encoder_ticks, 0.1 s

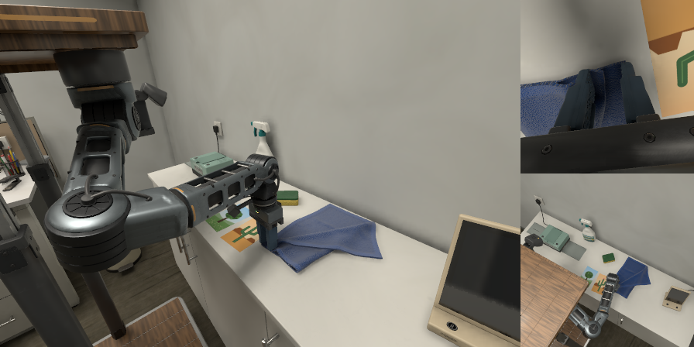R joints 110 76 -103 123 71 -88 17, 561 -324 24, -1 -1 -100, 3 100 -1, 30. Torso joints 231. Camera 244 -777 471, 52 76 -39, 80 -60 -9
3299,2917,881,3448,2861,1052,2241,30,231

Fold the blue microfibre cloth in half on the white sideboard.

3297,2935,895,3459,2883,1048,2249,30,232
